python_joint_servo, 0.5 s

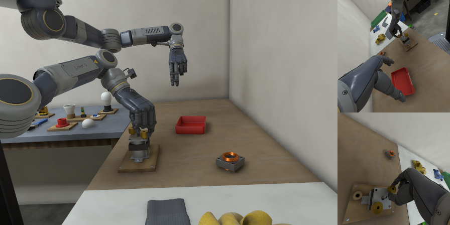R joints -29 51 -61 70 5 -99 89, 415 179 100, 0 0 -100, 99 -17 0, 10, tips 15 29 124, 15 63 125, 6 44 73, -10 40 65, -21 39 59. L joints 76 80 -77 48 110 -101 -100, 419 525 207, 0 0 -100, -27 96 0, 96, tips 15 12 123, 24 -105 124, 6 -106 125, -10 -40 66, -21 -39 60. Torso joints 628. Base. Camera 692 -389 326, -31 91 -26, 95 30 -6
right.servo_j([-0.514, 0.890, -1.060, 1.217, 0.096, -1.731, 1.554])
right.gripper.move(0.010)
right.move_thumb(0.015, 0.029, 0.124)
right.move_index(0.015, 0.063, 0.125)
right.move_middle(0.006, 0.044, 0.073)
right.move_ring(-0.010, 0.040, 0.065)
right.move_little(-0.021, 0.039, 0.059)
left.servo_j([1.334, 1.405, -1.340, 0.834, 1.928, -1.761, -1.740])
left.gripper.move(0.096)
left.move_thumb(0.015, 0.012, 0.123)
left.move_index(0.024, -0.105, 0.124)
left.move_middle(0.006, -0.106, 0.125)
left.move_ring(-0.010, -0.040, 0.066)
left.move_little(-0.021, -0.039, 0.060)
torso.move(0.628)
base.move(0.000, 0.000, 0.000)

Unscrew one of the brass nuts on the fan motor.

right.servo_j([-0.186, 0.837, -1.217, 1.452, 0.299, -1.322, 0.879])
right.gripper.move(0.000)
right.move_thumb(0.017, 0.049, 0.118)
right.move_index(0.019, 0.044, 0.118)
right.move_middle(0.006, 0.044, 0.067)
right.move_ring(-0.010, 0.040, 0.059)
right.move_little(-0.020, 0.039, 0.055)
left.servo_j([1.333, 1.406, -1.339, 0.831, 1.929, -1.763, -1.741])
left.move_index(0.023, -0.106, 0.124)
left.move_ring(-0.010, -0.041, 0.066)
left.move_little(-0.021, -0.039, 0.061)
